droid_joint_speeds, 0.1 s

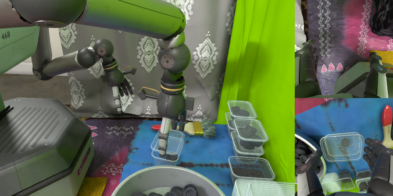R joints 102 19 -115 84 -71 14 79, 578 -109 88, -1 0 -100, 24 97 0, 105, tips 0 -65 145, 23 58 146, 0 58 147, -23 58 146. L joints -17 15 -14 138 23 -103 88, 379 226 8, 27 0 -96, 0 -100 0, 126, tips 0 76 145, 23 -74 147, 0 -74 147, -23 -74 147. Torso joints 161. Camera 573 -658 509, -9 87 -48, 99 10 0

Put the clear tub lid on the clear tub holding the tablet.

[-0.07, -0.02, -0.02, -0.04, 0.05, -0.05, -0.02, 0.28, 0.000, 0.000, 0.000, 0.000, 0.000, 0.000, 0.000, 0.000, 0.000, 0.000, 0.000, 0.000, 0.00, 0.00, 0.00, 0.00, 0.00, 0.00, 0.00, 0.00, 0.000, 0.000, 0.000, 0.000, 0.000, 0.000, 0.000, 0.000, 0.000, 0.000, 0.000, 0.000, 0.000]
